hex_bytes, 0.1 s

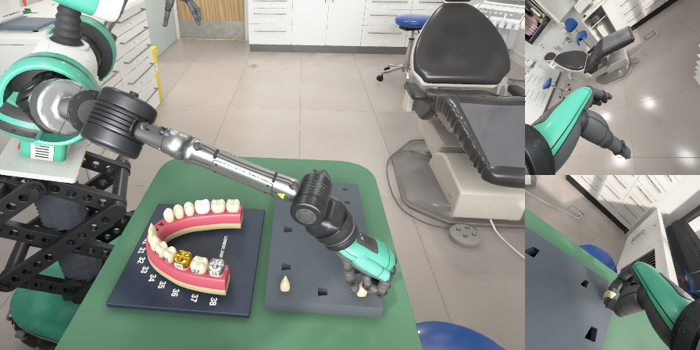R 175 539 461, -1 100 -1, 100 1 -10, 3, tips 15 33 124, 16 59 126, 6 44 72, -10 40 64, -21 39 58. L -292 306 1470, 0 100 0, -97 0 -22, 96, tips 15 12 123, 21 -106 124, 4 -106 125, -13 -107 122, -28 -104 102. Base. Camera 584, 0 55 84, 100 1 0

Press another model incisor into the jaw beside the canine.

7F48057F9800800800FEE8008008008007FA80D8008037E48008007E3800800800800800800800800800000800800800800800800800800800800800800800800800800800800
